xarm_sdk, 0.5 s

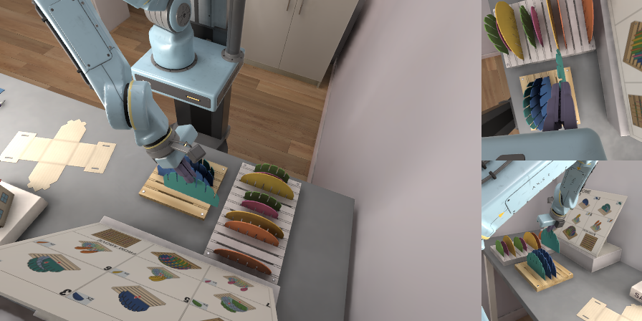R 533 296 955, 5 55 -84, 100 -1 5, 1. Camera 779 448 1447, -56 -10 -82, -33 94 11
arm.set_servo_cartesian([533.1, 296.0, 955.5, 176.4, -33.1, 91.6])
arm.set_gripper_position(9)

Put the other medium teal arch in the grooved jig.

arm.set_servo_cartesian([498.9, 241.7, 913.7, 175.5, -31.8, 92.0])
arm.set_gripper_position(0)
